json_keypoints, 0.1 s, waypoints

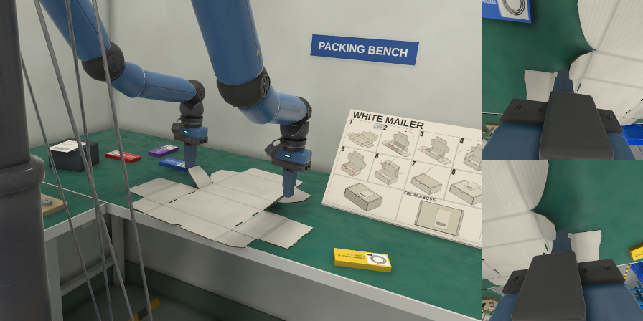R 573 -172 66, 0 -1 -100, -1 -100 1, 0. L 575 174 65, 0 1 -100, 0 -100 -1, 0. Base. Camera -429 -645 502, 81 51 -31, 55 -83 6
{"right": {"points": [572.9, -171.6, 185.8, 573.4, -162.5, 65.7, 573.2, -182.5, 65.9]}, "left": {"points": [574.9, 172.8, 185.4, 575.2, 164.2, 65.2, 575.3, 184.2, 65.5]}, "base": [0.0, 0.0, 0.000]}

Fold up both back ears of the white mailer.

{"right": {"points": [574.1, -150.9, 195.9, 574.1, -140.9, 75.9, 574.1, -160.9, 75.9]}, "left": {"points": [574.7, 152.0, 195.5, 575.1, 142.0, 75.5, 575.2, 162.9, 75.5]}, "base": [0.1, 0.0, 0.000]}
